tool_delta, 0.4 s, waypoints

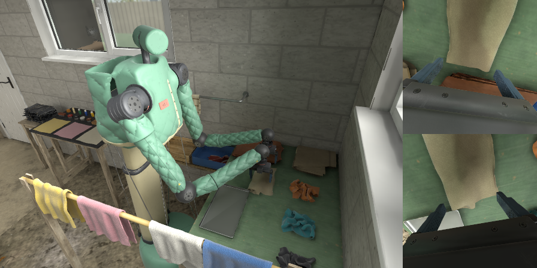R 313 1083 1170, 4 100 -1, 92 -4 -40, 110. L 390 1084 1349, 4 100 -2, -92 5 40, 110. Base. Camera 1974, -3 53 85, 100 6 0

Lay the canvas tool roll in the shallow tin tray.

R497477498499500500501 L499523496501500500500 B500500500
